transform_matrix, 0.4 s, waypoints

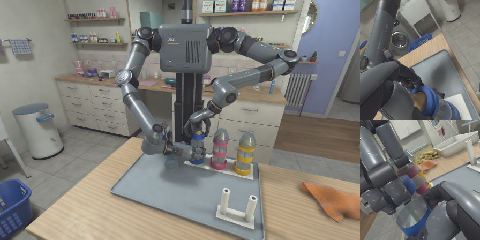R 408 121 78, -78 45 -43, 50 87 0, 55, tips 17 11 124, 27 82 125, 6 83 125, -13 40 63. L 403 123 158, 0 1 -100, -15 99 1, 55, tips 17 -10 123, 27 -81 124, 6 -82 124, -13 -42 57. Camera 1073 184 550, -88 -19 -44, -21 98 0
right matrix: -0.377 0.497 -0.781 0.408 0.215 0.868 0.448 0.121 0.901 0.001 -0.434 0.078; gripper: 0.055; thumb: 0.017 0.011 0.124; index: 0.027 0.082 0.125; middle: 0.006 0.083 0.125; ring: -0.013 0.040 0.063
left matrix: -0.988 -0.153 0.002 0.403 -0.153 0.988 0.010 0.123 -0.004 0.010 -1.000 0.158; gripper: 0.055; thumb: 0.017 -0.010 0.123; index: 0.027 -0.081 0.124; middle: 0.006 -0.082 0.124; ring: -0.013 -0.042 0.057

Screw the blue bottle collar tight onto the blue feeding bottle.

right matrix: -0.376 0.497 -0.782 0.410 0.215 0.868 0.448 0.120 0.901 0.001 -0.433 0.078; gripper: 0.039; thumb: 0.020 0.055 0.111; index: 0.025 0.057 0.120; middle: 0.006 0.059 0.117; ring: -0.013 0.041 0.059
left matrix: -0.754 0.657 0.000 0.403 0.657 0.754 0.009 0.123 0.006 0.007 -1.000 0.158; gripper: 0.039; thumb: 0.021 -0.055 0.111; index: 0.025 -0.057 0.120; middle: 0.006 -0.059 0.118; ring: -0.013 -0.043 0.057
